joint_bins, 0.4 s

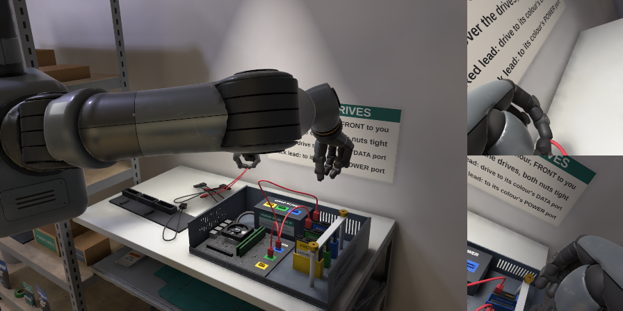R joints 81 73 -86 105 73 -44 52, 659 -194 277, -4 13 -99, 99 17 -2, 19, tips 17 29 123, 25 65 125, 6 64 125, -13 40 67. L joints 47 31 -25 54 60 -53 -17, 755 261 122, 3 -9 -100, -90 43 -7, 0, tips 18 -38 107, 24 -50 109, 6 -44 66, -13 -42 58. Torso joints 713. Base. Camera 10 -790 636, 51 79 -34, 83 -55 -3

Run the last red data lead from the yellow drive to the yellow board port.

128 128 128 128 128 128 128 50 128 128 128 128 128 128 128 128 128 128 128 128 107 150 141 172 124 112 150 0 128 128 128 128 128 128 128 128 128 128 128 128 128 128 128 128
